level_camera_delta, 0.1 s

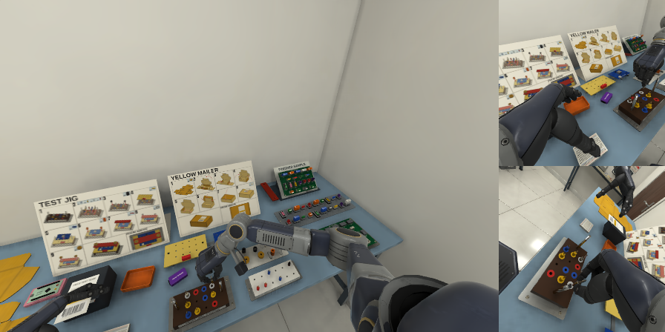R -130 634 283, 0 100 0, -94 0 -35, 0, tips 15 36 124, 16 56 126, 7 44 65, -10 42 57, -22 41 52. L -415 567 161, 53 83 19, 6 19 -98, 96, tips 15 12 123, 21 -106 124, 4 -106 125, -13 -107 122, -28 -104 102. Base. Camera 714, 0 53 85, 100 0 0

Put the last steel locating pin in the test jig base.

R495511500500500501501t501508498i501492497m500500501r500500500l500500500 L500500500
